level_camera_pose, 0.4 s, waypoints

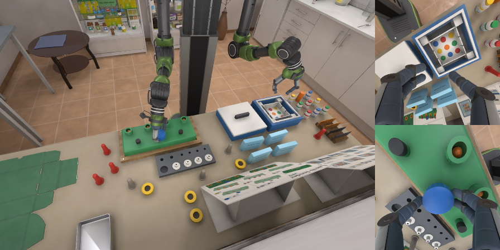R -113 717 516, 0 100 1, 22 -1 98, 53, tips 0 -35 145, 12 35 146, -12 35 147. L 531 597 734, 0 100 0, 96 0 -28, 44, tips 0 31 145, 12 -30 147, -12 -30 147. Base. Camera 814, 3 78 63, 100 -4 0
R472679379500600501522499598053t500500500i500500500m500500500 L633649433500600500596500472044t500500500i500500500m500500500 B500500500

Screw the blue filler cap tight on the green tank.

R472679379500600500546500589035t500516497i500487498m500487498
